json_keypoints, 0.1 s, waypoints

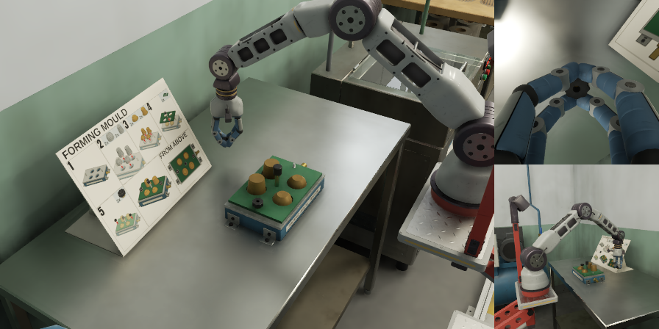R 936 120 79, 1 0 -100, 79 61 1, 0, tips 20 -2 145, 18 6 146, -18 5 146, -18 -5 147. Base. Camera 189 1232 981, 42 -69 -60, -85 -52 0
{"arm": {"points": [934.1, 120.0, 198.7, 927.7, 114.3, 78.6, 943.4, 126.6, 78.8], "thumb": [20.1, -2.1, 145.5], "index": [18.4, 6.1, 146.2], "middle": [-18.4, 4.5, 146.0], "ring": [-18.4, -5.1, 146.6]}, "base": [0.0, 0.0, 0.000]}

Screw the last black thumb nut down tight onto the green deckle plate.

{"arm": {"points": [885.6, 117.7, 226.4, 883.9, 107.8, 106.4, 888.7, 127.2, 106.4], "thumb": [18.9, 5.5, 141.8], "index": [18.4, -9.6, 138.5], "middle": [-18.4, -10.7, 137.6], "ring": [-18.4, 11.7, 137.9]}, "base": [0.0, 0.6, 0.000]}
